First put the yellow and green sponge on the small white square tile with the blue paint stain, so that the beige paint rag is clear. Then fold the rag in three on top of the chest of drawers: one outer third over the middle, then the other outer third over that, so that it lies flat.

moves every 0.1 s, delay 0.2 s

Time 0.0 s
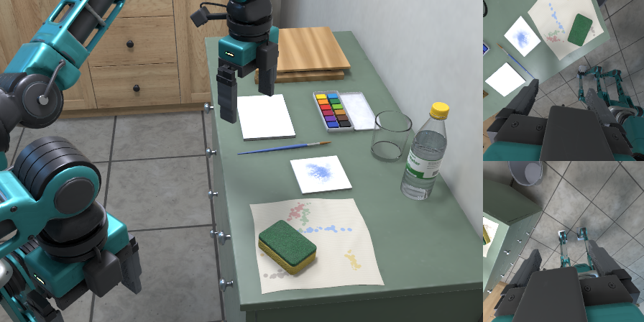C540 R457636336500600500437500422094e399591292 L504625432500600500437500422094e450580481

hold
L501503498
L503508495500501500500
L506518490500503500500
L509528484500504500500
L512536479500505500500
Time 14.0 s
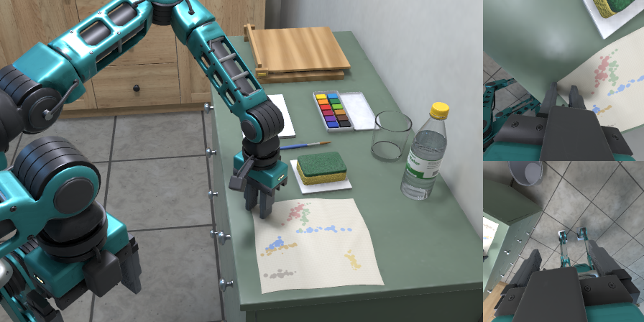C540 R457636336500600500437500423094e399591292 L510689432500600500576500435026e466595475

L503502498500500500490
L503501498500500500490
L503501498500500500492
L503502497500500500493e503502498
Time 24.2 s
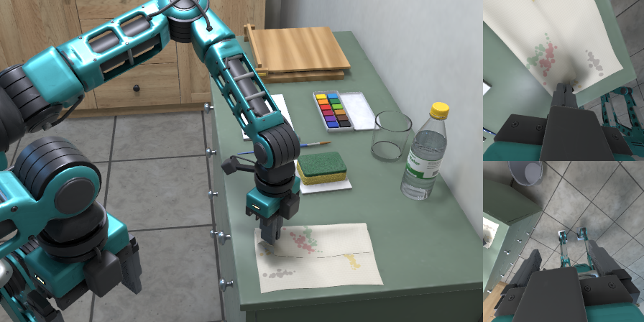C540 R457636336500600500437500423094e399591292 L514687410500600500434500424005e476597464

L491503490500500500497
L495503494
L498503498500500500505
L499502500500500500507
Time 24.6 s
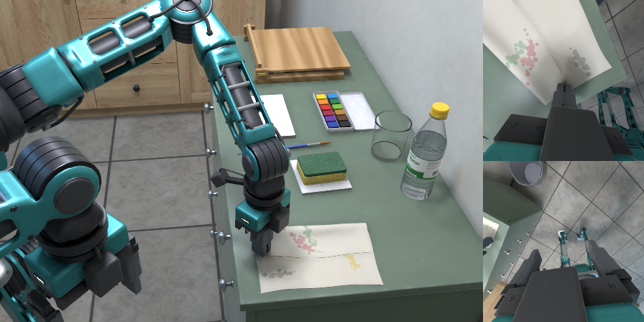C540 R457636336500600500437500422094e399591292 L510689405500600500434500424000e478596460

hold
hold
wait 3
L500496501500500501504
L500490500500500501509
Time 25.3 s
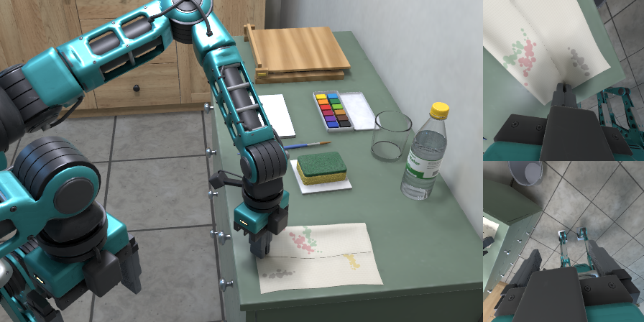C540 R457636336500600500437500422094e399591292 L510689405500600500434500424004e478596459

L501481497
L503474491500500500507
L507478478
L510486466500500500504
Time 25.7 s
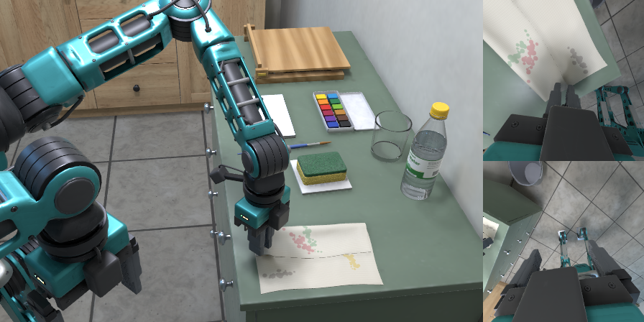C540 R457636336500600500437500423094e399591292 L510684404500600500434500424013e477595460

L510493463
L509496467
L507498476
L504499486
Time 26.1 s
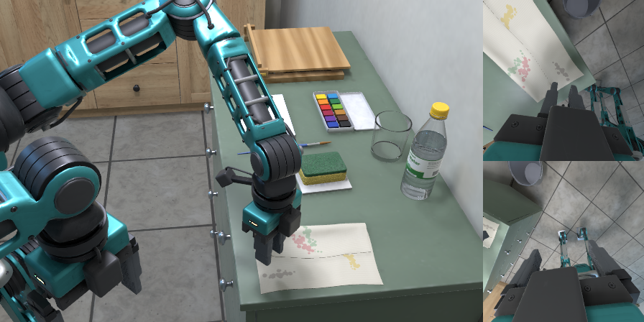C540 R457636336500600500437500422094e399591292 L513677392500600500434500424024e481589449

L502499494
L501499498499500499503
hold
L500500501500500500500
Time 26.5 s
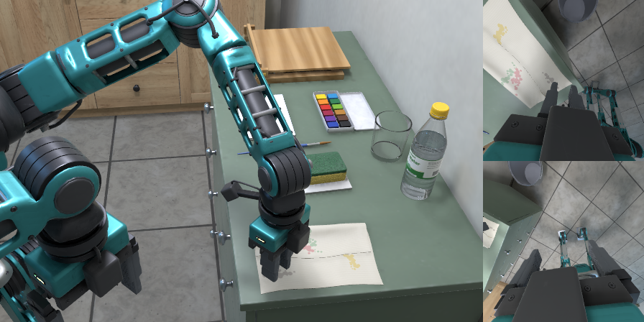C540 R457636336500600500437500422094e399591292 L515677384500600500434500424024e483588441

hold
hold
hold
hold
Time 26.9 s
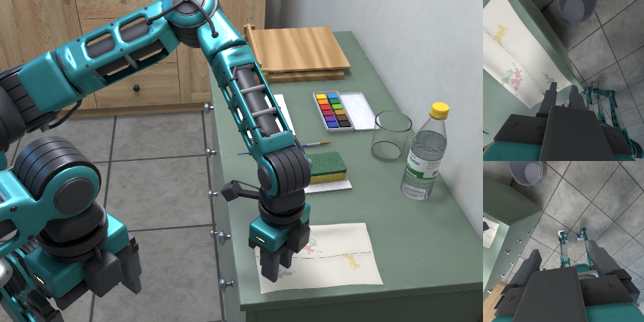C540 R457636336500600500437500423094e399591292 L515676384500600500434500424027e483588442

L499505501
L497510502
L495517503
L494521504
L496521503
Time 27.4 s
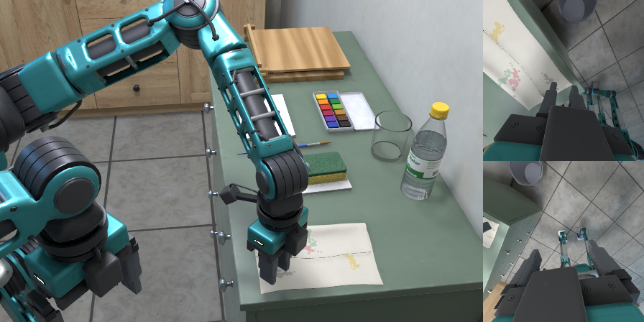C540 R457636336500600500437500423094e399591292 L515679385500600500434500424027e483589442

L498518501
L500512500
L500508500
hold
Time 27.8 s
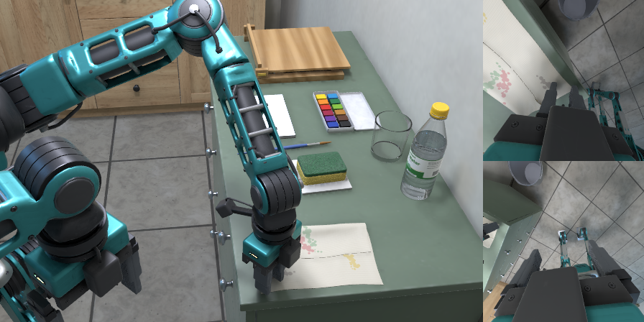C540 R457636336500600500437500422094e399591292 L513688386500600500434500424027e484592440

L500501500500500500497
hold
hold
hold
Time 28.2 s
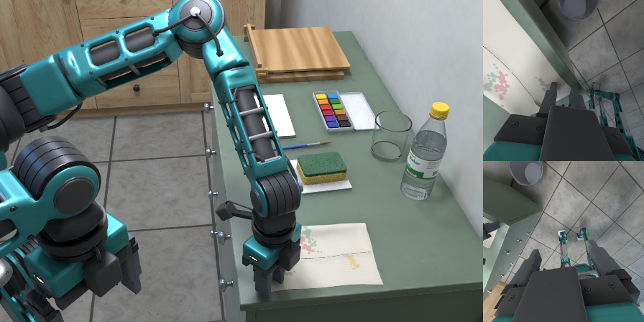C540 R457636336500600500437500422094e399591292 L513689386500600500434500424025e485593440

hold
L501502502500500500492
L502502503500500500490
L502501504500500500494
L502501504500500500493
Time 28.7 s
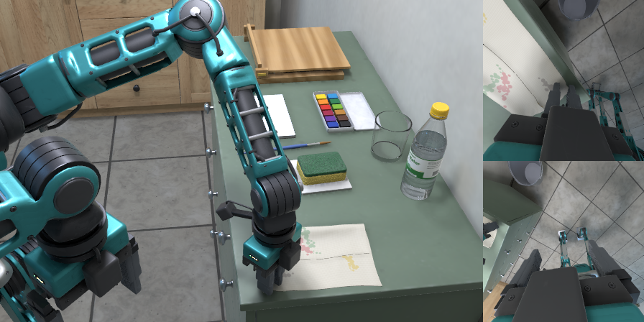C540 R457636336500600500437500423094e399591292 L513689386500600500434500424015e485593440

L503502503
L503502503501500500495
L503501504
L502502504
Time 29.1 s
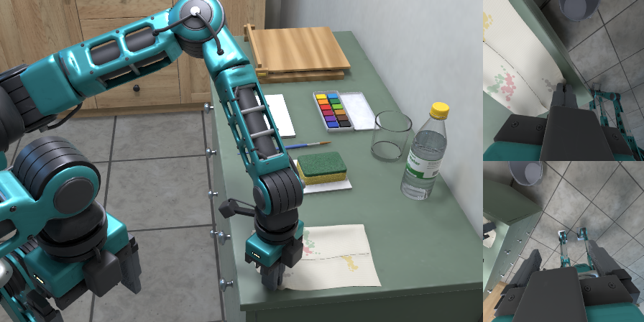C540 R457636336500600500437500423094e399591292 L514689387500600500434500425001e485593441

hold
hold
hold
L501499501500498500500
L501496502500497500500
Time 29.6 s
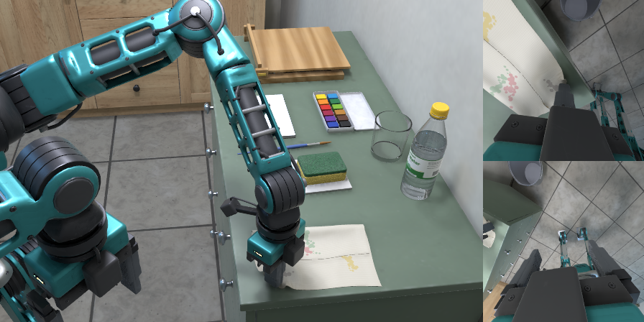C540 R457636336500600500437500423094e399591292 L515689388500600500434500425000e485593441

L502491502500495500500
L502487501500493500500
L501489501500494500500
L501493501
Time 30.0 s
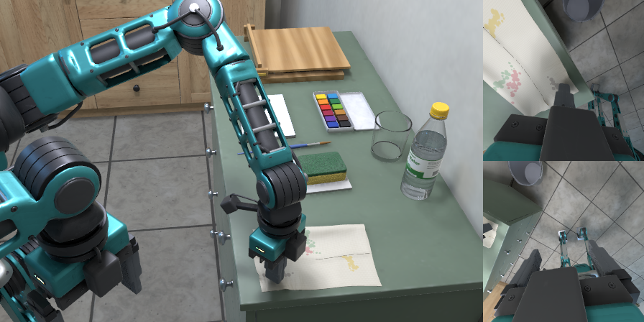C540 R457636336500600500437500423094e399591292 L516686389500600500439500421000e484593442

L500496500500499500500
L500498499500499500500
L500500500
hold
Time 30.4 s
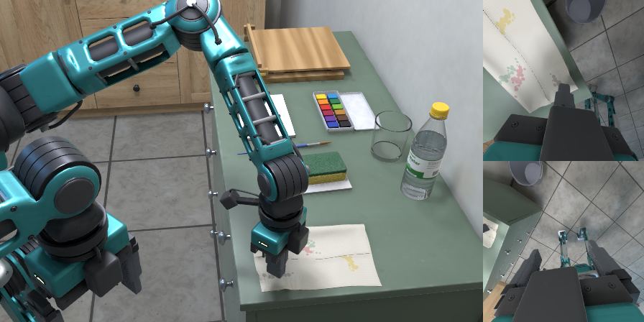C540 R457636336500600500437500423094e399591292 L516683389500600500443500418000e483591443

L500501500500501500530
L499501498500503500500
L497501496500505500500
L496502495500506500500
L496503496500506500500
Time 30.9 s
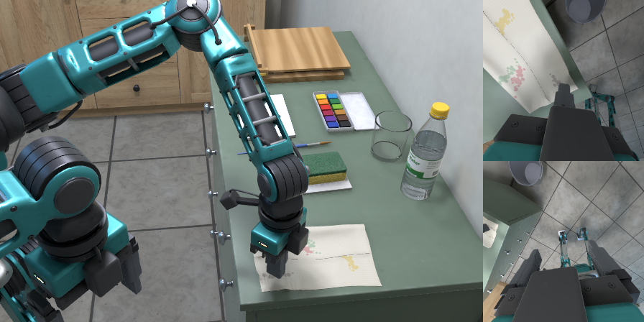C540 R457636336500600500437500423094e399591292 L516684389500600500441500419000e483591443

L497505497
L498507498
L499508499
L500509500
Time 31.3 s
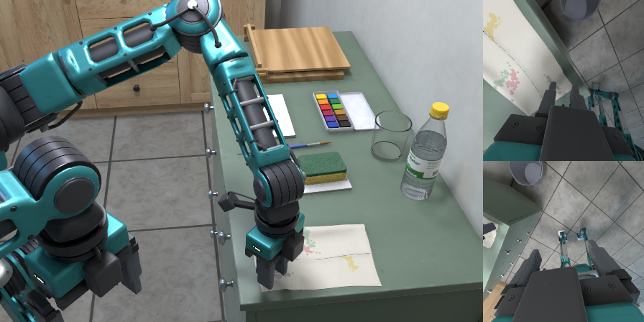C540 R457636336500600500437500423094e399591292 L514685387500600500435500424030e484591442

L501508500
L501506500
hold
hold
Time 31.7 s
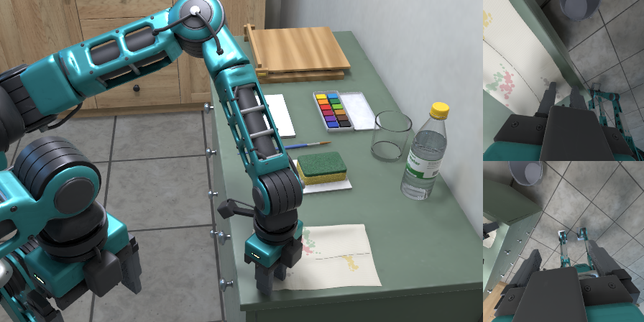C540 R457636336500600500437500422094e399591292 L514689387500600500435500424030e485593440

hold
L500502502500500500492
L501502503500500500490
L502502503
L502502503500500500490
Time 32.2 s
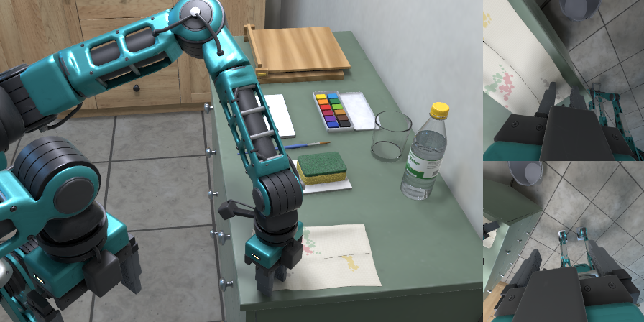C540 R457636336500600500437500422094e399591292 L514689387500600500435500424030e485593441

L502502503
L502502503501500500497
L502502503
L502502504500500501497
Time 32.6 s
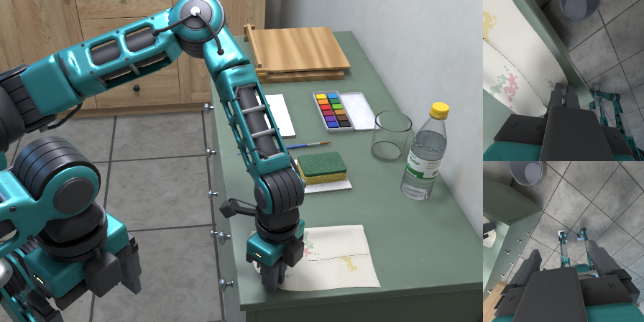C540 R457636336500600500437500423094e399591292 L515689388500600499435500424011e485593441

L502502504
L502502503
L502502503
L502502503
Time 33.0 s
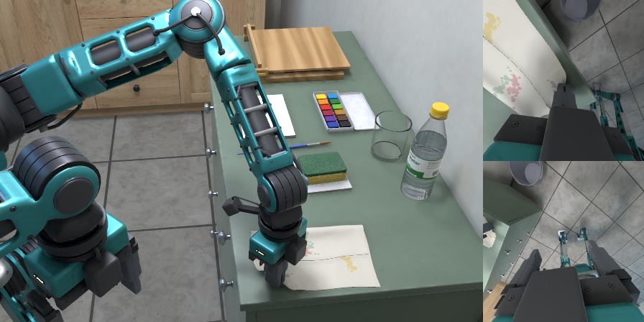C540 R457636336500600500437500423094e399591292 L516689389500600500435499424002e485594442

L501502503
hold
hold
hold
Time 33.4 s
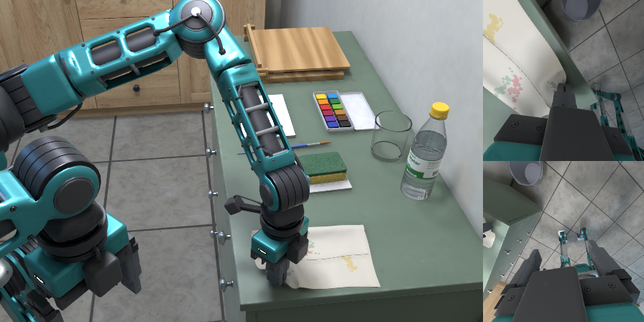C540 R457636336500600500437500423094e399591292 L517689389500600500435499424002e485594442

L500500501501498500500
L501497502501495500500
L502493502500490500500
L503489502500485500500
L503489503500483500500
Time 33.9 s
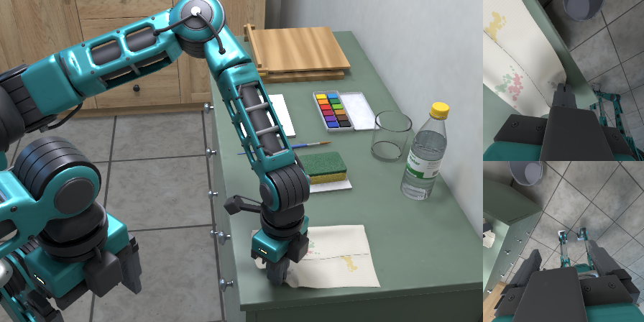C540 R457636336500600500437500422094e399591292 L517689390500600500438500422002e484594442

L504490503500482500500
L504491503500481500500
L504492503500481500500
L504492503500482500500
